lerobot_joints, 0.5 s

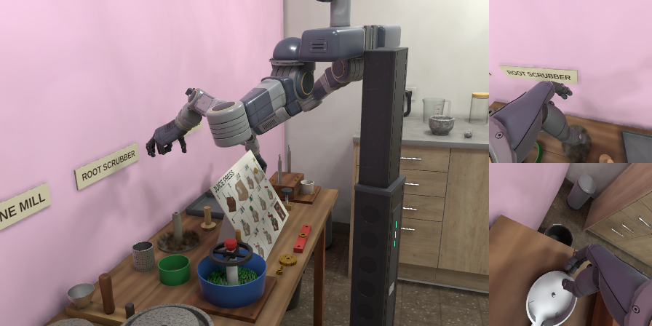R joints 26 60 -103 38 64 -64 114, 565 -270 32, -1 37 -93, 4 -93 -37, 18, tips 15 31 124, 24 63 126, 6 63 125, -10 40 66, -22 39 60. L joints 85 78 -97 118 40 -59 99, 489 317 337, 35 -36 -87, -72 -70 0, 86, tips 15 4 124, 24 -97 126, 6 -97 126, -10 -40 66, -21 -39 59. Torso joints 746. Base. Camera -522 1300 725, 56 -77 -30, -82 -57 -4
{"right_j1.pos": 25.9, "right_j2.pos": 60.0, "right_j3.pos": -103.5, "right_j4.pos": 37.7, "right_j5.pos": 63.8, "right_j6.pos": -63.6, "right_j7.pos": 113.6, "right_grip.pos": 18, "right_thumb_x.pos": 15.1, "right_thumb_y.pos": 30.5, "right_thumb_z.pos": 124.4, "right_index_x.pos": 23.6, "right_index_y.pos": 63.4, "right_index_z.pos": 125.8, "right_middle_x.pos": 6.5, "right_middle_y.pos": 63.1, "right_middle_z.pos": 125.3, "right_ring_x.pos": -9.8, "right_ring_y.pos": 40.2, "right_ring_z.pos": 66.4, "right_little_x.pos": -21.6, "right_little_y.pos": 39.2, "right_little_z.pos": 59.6, "left_j1.pos": 85.1, "left_j2.pos": 77.8, "left_j3.pos": -96.7, "left_j4.pos": 118.4, "left_j5.pos": 39.7, "left_j6.pos": -59.0, "left_j7.pos": 98.8, "left_grip.pos": 90, "left_thumb_x.pos": 14.7, "left_thumb_y.pos": 3.8, "left_thumb_z.pos": 124.3, "left_index_x.pos": 24.0, "left_index_y.pos": -97.3, "left_index_z.pos": 125.6, "left_middle_x.pos": 6.2, "left_middle_y.pos": -97.2, "left_middle_z.pos": 125.5, "left_ring_x.pos": -9.6, "left_ring_y.pos": -40.4, "left_ring_z.pos": 66.1, "left_little_x.pos": -21.1, "left_little_y.pos": -38.8, "left_little_z.pos": 59.5, "t1.pos": 746.5, "forward.pos": 0.0, "left.pos": 0.0, "turn_left.pos": 0.0}

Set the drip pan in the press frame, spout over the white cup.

{"right_j1.pos": 24.0, "right_j2.pos": 58.2, "right_j3.pos": -102.7, "right_j4.pos": 33.6, "right_j5.pos": 63.8, "right_j6.pos": -61.6, "right_j7.pos": 112.2, "right_grip.pos": 18, "right_thumb_x.pos": 15.2, "right_thumb_y.pos": 30.6, "right_thumb_z.pos": 124.5, "right_index_x.pos": 23.6, "right_index_y.pos": 63.3, "right_index_z.pos": 125.9, "right_middle_x.pos": 6.4, "right_middle_y.pos": 62.8, "right_middle_z.pos": 125.4, "right_ring_x.pos": -9.9, "right_ring_y.pos": 41.0, "right_ring_z.pos": 66.0, "right_little_x.pos": -21.4, "right_little_y.pos": 39.3, "right_little_z.pos": 59.5, "left_j1.pos": 85.1, "left_j2.pos": 77.8, "left_j3.pos": -96.7, "left_j4.pos": 118.3, "left_j5.pos": 39.7, "left_j6.pos": -59.0, "left_j7.pos": 98.8, "left_grip.pos": 89, "left_thumb_x.pos": 14.8, "left_thumb_y.pos": 3.7, "left_thumb_z.pos": 124.4, "left_index_x.pos": 24.0, "left_index_y.pos": -97.5, "left_index_z.pos": 125.6, "left_middle_x.pos": 6.1, "left_middle_y.pos": -97.0, "left_middle_z.pos": 125.4, "left_ring_x.pos": -9.6, "left_ring_y.pos": -40.6, "left_ring_z.pos": 66.0, "left_little_x.pos": -20.9, "left_little_y.pos": -38.7, "left_little_z.pos": 59.5, "t1.pos": 746.4, "forward.pos": 0.1, "left.pos": 0.0, "turn_left.pos": 0.0}
